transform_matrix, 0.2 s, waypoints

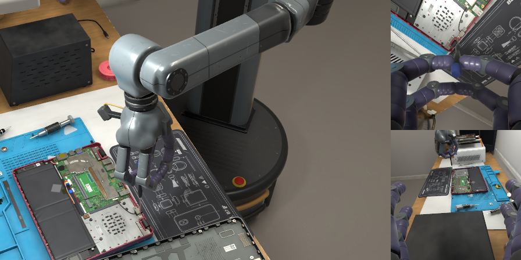R 501 -374 261, 61 73 -29, 75 -66 -9, 151, tips 22 -87 176, 22 87 176, -22 87 176, -22 -87 176. L 807 57 148, 12 16 -98, -99 12 -10, 4, tips 22 12 156, 22 -11 156, -22 -6 154, -22 7 154. Camera 1526 309 1039, -70 -17 -70, -31 95 9
right matrix: 0.259 0.745 0.614 0.501 0.160 -0.661 0.733 -0.374 0.952 -0.092 -0.291 0.261; gripper: 0.151; thumb: 0.022 -0.087 0.176; index: 0.022 0.087 0.176; middle: -0.022 0.087 0.176; ring: -0.022 -0.087 0.176
left matrix: -0.104 -0.987 0.120 0.807 -0.980 0.122 0.159 0.057 -0.172 -0.101 -0.980 0.148; gripper: 0.004; thumb: 0.022 0.012 0.156; index: 0.022 -0.011 0.156; middle: -0.022 -0.006 0.154; ring: -0.022 0.007 0.154

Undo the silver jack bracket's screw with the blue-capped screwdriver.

right matrix: 0.260 0.745 0.615 0.500 0.161 -0.661 0.733 -0.374 0.952 -0.092 -0.291 0.261
left matrix: -0.097 -0.988 0.119 0.806 -0.981 0.116 0.158 0.058 -0.170 -0.101 -0.980 0.147; gripper: 0.000; thumb: 0.022 -0.002 0.147; index: 0.021 0.012 0.139; middle: -0.022 0.011 0.142; ring: -0.022 -0.011 0.142
